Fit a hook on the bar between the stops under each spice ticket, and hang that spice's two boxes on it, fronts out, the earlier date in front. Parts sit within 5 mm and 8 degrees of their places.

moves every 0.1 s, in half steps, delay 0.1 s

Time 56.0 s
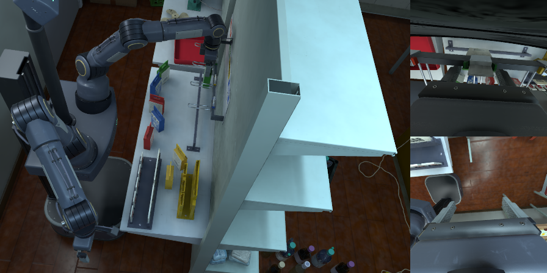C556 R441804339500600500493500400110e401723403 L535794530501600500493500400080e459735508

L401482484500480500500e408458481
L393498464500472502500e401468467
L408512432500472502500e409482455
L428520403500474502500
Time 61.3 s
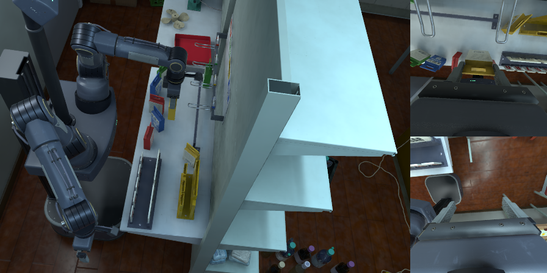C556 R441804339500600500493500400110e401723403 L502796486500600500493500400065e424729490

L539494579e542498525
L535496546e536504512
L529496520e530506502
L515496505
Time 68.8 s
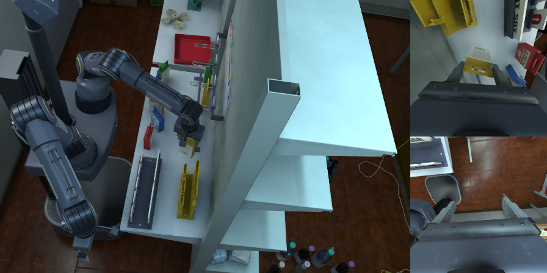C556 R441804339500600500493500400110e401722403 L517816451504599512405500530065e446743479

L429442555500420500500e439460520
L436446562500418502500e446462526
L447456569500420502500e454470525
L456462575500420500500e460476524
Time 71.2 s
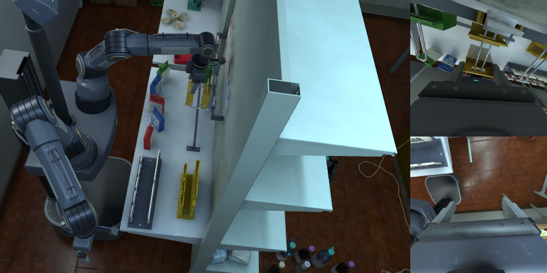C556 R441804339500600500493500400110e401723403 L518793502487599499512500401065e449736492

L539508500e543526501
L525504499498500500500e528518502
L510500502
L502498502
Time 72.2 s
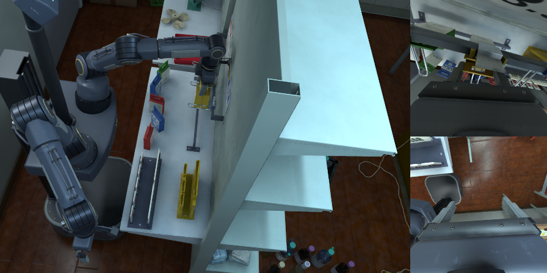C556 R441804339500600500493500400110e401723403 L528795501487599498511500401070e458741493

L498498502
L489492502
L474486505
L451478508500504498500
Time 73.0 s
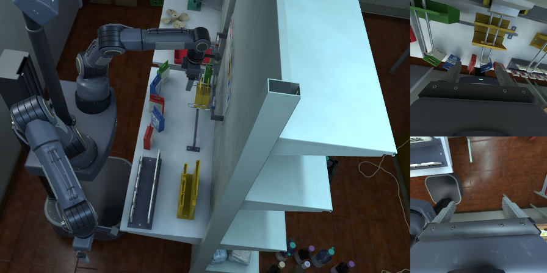C556 R441804339500600500493500400110e401723403 L512791506490599500501500400080e443732494

L437546589499542494500
L449554600499544494500
L459554600501540496500e477476561
L463558603501540496500e487482565
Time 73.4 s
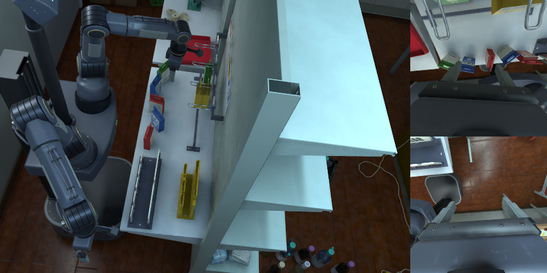C556 R441804339500600500493500400110e401723403 L500799522495600501475499403080e429724505

L466560603499540496500e493484572
L467558599499540496500e498488577
L468556597499538496500e502492578
L472550584498532498500e504498568
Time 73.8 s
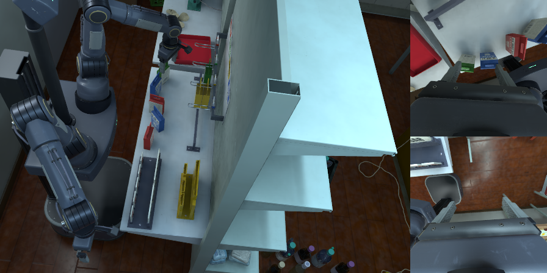C556 R441804339500600500493500400110e401723403 L492814546498600501444500417080e427720520

L480540569498526498500e505502554
L486526548500518498500
L490514531500512498500
L493506515
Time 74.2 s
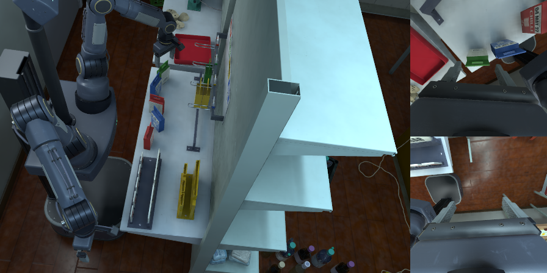C556 R441804339500600500493500400110e401723403 L489821559500600500431500427080e428720533

L497502505
hold
hold
hold
hold
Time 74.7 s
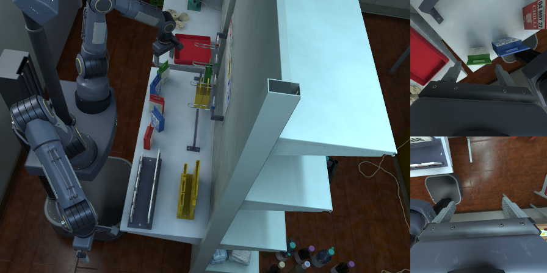C556 R441804339500600500493500400110e401723403 L488822560500600500429500429080e428720534

L498510500500500500497
L498522500500500500496
L498538502
L500550502
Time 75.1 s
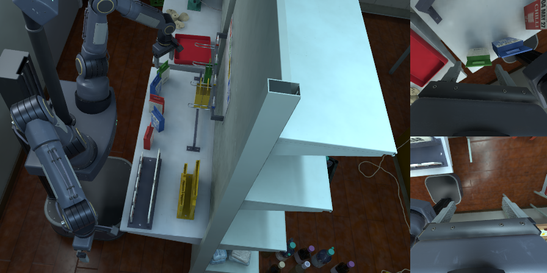C556 R441804339500600500493500400110e401723403 L488826560500600500429500429080e430721534

L498546502500500500497
L498530500
L498512500500500500497
hold
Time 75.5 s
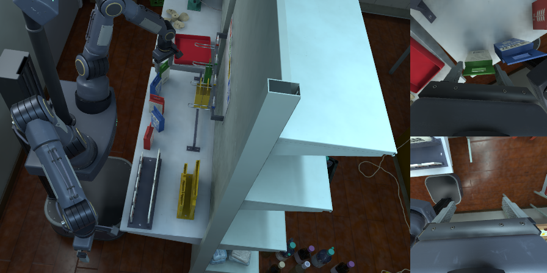C556 R441804339500600500493500400110e401723403 L488834560500600500429500429073e437722533

L498500502500500498497
hold
L498498502500500500497
hold
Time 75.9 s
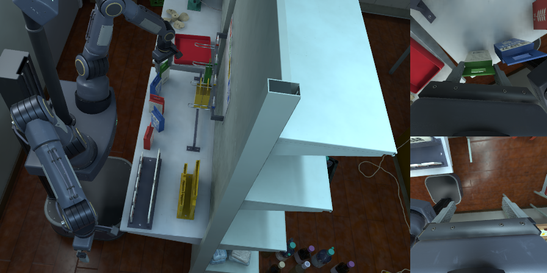C556 R441804339500600500493500400110e401723403 L488834560500600500429500429067e437722533

hold
L500488502
L500472500
L502448498500496500500e466490497
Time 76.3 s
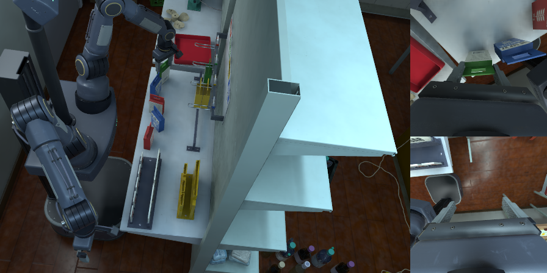C556 R441804339500600500493500400110e401723403 L488832560500600500429500429065e436722533

L509424496500492500500e458488495
L526408485500482500500e469492483
L539400471500472500500e485496466
L544408446500462500500e499500445
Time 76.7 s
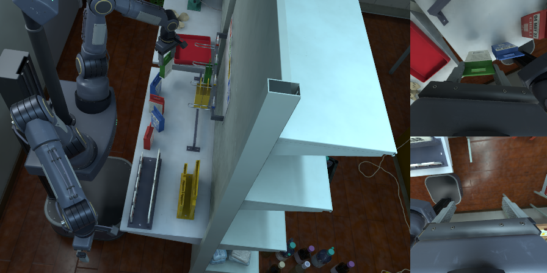C556 R441804339500600500493500400110e401723403 L492816558500600500437500423065e429720532

L542422423500456500500e506504430
L545434409500456500500e516510422
L552446409498458500500e526516424
L556460426498470500500
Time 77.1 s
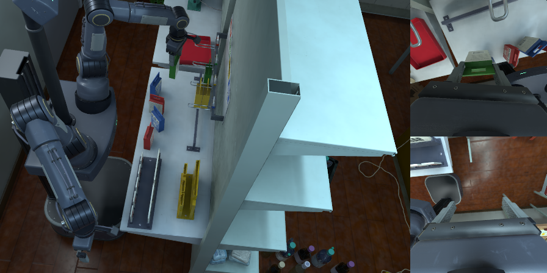C556 R441804339500600500493500400110e401723403 L502799541500600501463501407065e430721518

L558472449500482500500
L548484473500490500500
L533492490
L514496501
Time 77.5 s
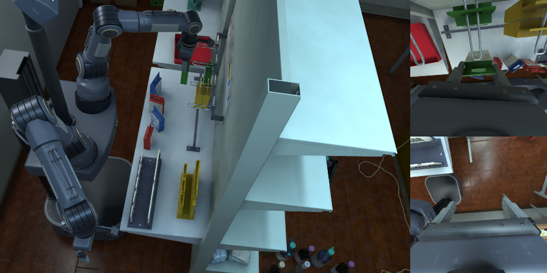C556 R442804339500600500493500400110e401723403 L513794531500600501476501403065e438725508

hold
hold
hold
L508500502
L518500502
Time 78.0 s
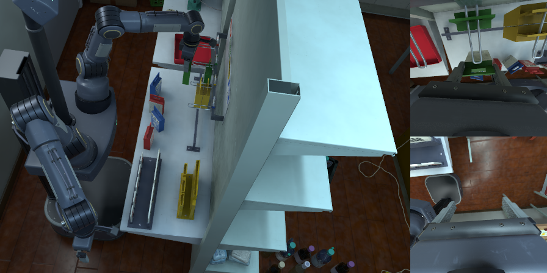C556 R441804339500600500493500400110e401723403 L514794531500600500475500403065e440726508

L531500500498500500500
L539500500
L545504499
L545506499
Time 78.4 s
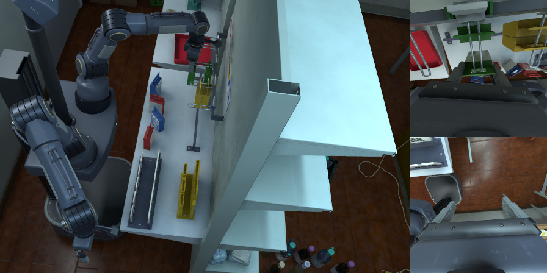C556 R441804339500600500493500400110e401723403 L520794531500600500475500403065e446728509

L535506499500500498500e537522491
L522504501
L510500500
hold
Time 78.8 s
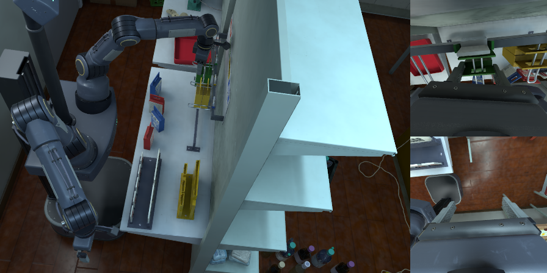C556 R442804339500600500493500400110e401723403 L529796530500600500475500403065e454733507

hold
hold
L498500502500500500515
hold
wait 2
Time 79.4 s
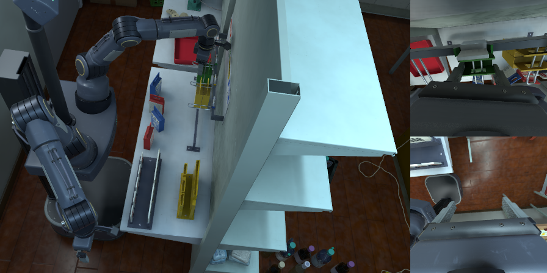C556 R441804339500600500493500400110e401723403 L530796530500600500475500403065e454733507

hold
hold
L493496503
L483490505
L463482503500498500500
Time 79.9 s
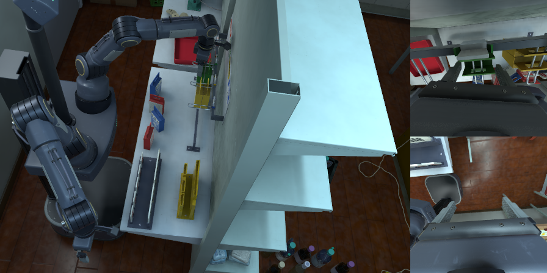C556 R441804339500600500493500400110e401723403 L529796530500600500475500403080e454733507

L441474500500494500500
L420484490500484500500
L407504475500472500500e415472476
L407528454500460500500e417486456
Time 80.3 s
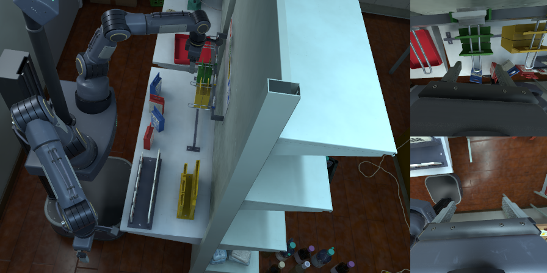C556 R441804339500600500493500400110e401723403 L518792529501600500481500402080e443727508

L420548434500454502500e428502442
L430560422500450502500e443514431
L441564420500450500500e450524424
L447566420500452500500e457530424
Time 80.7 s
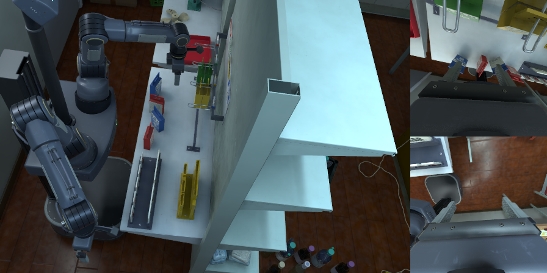C556 R441804339500600500493500400110e401723403 L502800518500600500509500400080e427726496

L451566419500454502500e460538426
L455564423498456502500e463540433
L462554437498464500500
L471540451498472500500
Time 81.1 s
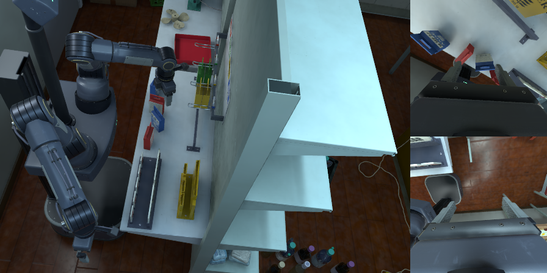C556 R441804339500600500493500400110e401723403 L490816499500600500546500411080e418734480

L480526469500482500500
L489514485500490500500
hold
hold
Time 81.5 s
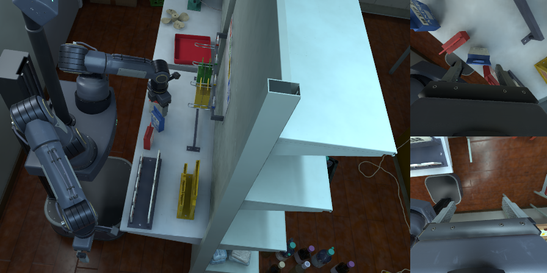C556 R441804339500600500493500400110e401723403 L486822491500600500559500420080e413739474

L500498502
hold
L498504502500500500497
L498514502500500500496
L498530502
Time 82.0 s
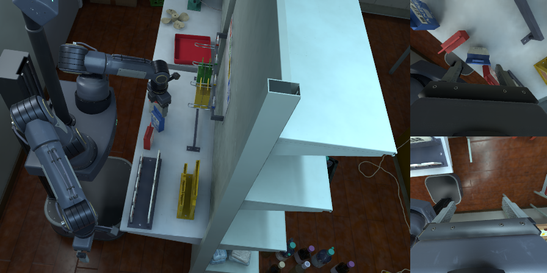C556 R441804339500600500493500400110e401723403 L486823491500600500560500420080e413739474

L497546504
L497548504498500500497
L497538504e517512487
L499520504500500500497e510510490
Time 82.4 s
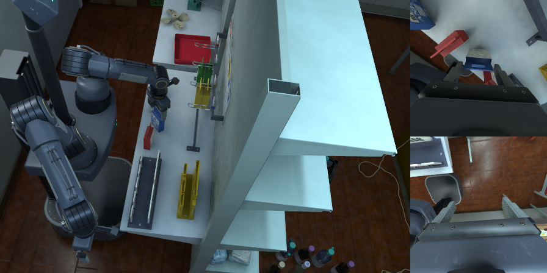C556 R441804339500600500493500400110e401723403 L486831491500600500560500420073e417740472

L498508502
L498500502500500500497
hold
L500498502500500500497
